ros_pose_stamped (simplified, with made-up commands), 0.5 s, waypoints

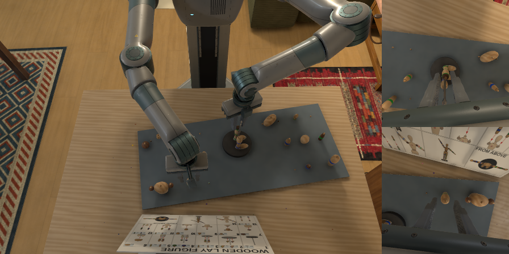R 801 -64 110, 0 0 -100, 10 -99 0, 44. L 597 115 136, 0 0 -100, -42 91 0, 26. Base. Camera 1128 7 1089, -48 -6 -88, -3 100 -6
right_pose: {position: {x: 0.8009, y: -0.0635, z: 0.1104}, orientation: {x: 0.999, y: 0.052, z: -0.001, w: 0.001}}
right_gripper: {position: 0.0443}
left_pose: {position: {x: 0.5973, y: 0.1154, z: 0.1357}, orientation: {x: 0.214, y: -0.977, z: 0.002, w: 0.000}}
left_gripper: {position: 0.0264}
base: {forward: 0.0000, left: 0.0000, turn_left: 0.000}

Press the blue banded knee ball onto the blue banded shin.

right_pose: {position: {x: 0.8009, y: -0.0635, z: 0.1105}, orientation: {x: 0.999, y: 0.052, z: -0.001, w: 0.001}}
left_pose: {position: {x: 0.6239, y: 0.1231, z: 0.1617}, orientation: {x: 0.279, y: -0.960, z: 0.002, w: 0.001}}
